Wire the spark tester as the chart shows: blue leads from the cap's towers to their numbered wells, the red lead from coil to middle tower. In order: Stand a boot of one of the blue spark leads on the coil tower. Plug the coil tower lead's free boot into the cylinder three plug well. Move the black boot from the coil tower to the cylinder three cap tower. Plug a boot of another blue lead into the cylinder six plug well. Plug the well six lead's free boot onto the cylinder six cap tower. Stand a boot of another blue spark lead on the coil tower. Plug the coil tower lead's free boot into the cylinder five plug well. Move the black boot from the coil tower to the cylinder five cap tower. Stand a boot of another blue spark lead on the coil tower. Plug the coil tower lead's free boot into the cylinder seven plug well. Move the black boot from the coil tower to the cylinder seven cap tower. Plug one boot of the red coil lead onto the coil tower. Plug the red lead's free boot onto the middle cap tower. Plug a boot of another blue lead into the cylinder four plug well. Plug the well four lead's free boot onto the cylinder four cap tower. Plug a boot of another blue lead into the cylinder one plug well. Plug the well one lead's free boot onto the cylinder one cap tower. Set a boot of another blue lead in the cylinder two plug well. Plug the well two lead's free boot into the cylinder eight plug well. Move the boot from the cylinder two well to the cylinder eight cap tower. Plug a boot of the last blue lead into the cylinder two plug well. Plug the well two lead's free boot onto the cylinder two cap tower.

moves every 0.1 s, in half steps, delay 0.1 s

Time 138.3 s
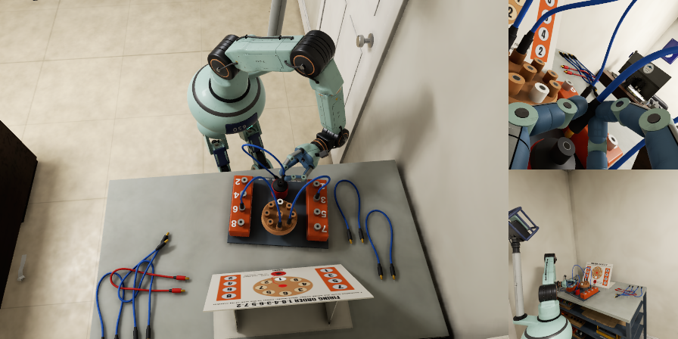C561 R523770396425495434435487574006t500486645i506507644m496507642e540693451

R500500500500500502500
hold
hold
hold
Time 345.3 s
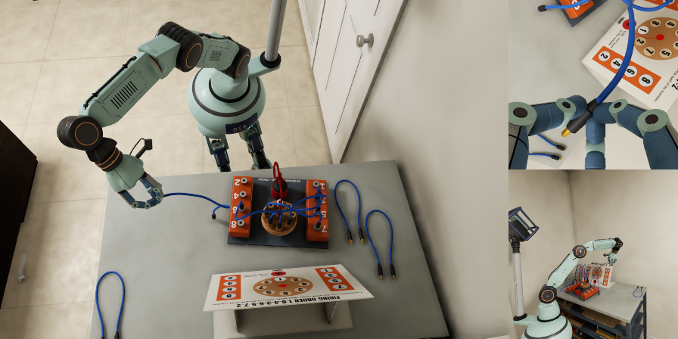C561 R436717351549584476530458414005t500485644i504506643m494506642e449676439

R510470505497502490500
hold
hold
hold
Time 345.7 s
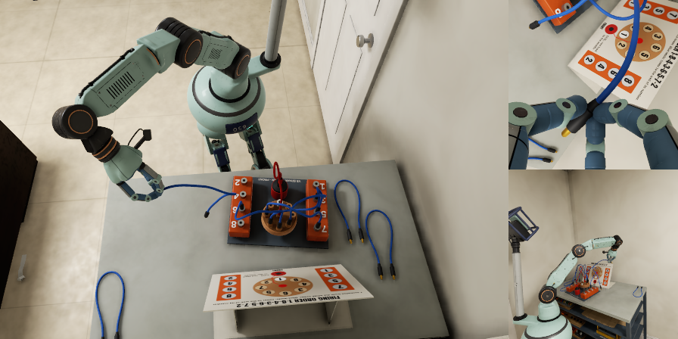C561 R438711352554580474526455415005t500485644i504506643m494506642e449674441

hold
hold
hold
hold
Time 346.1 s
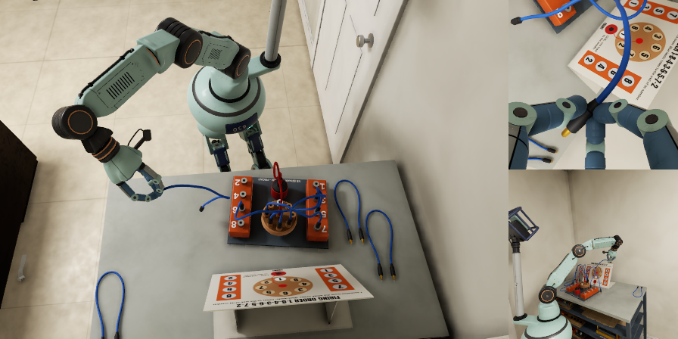C561 R438711352554580474526455415005t500485644i504506643m494506642e449674441

hold
hold
hold
hold
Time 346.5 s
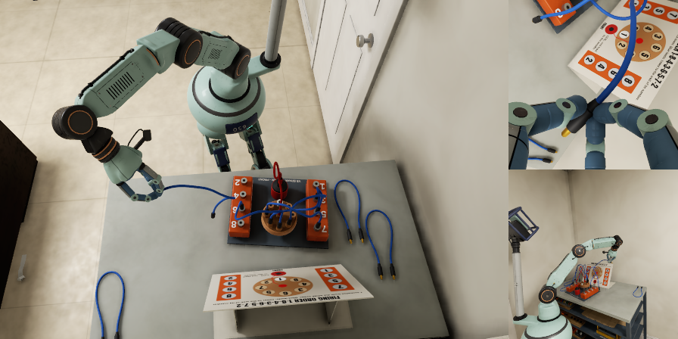C561 R438711352554580474526455415005t500485644i504506643m494506642e449674441

hold
hold
hold
hold
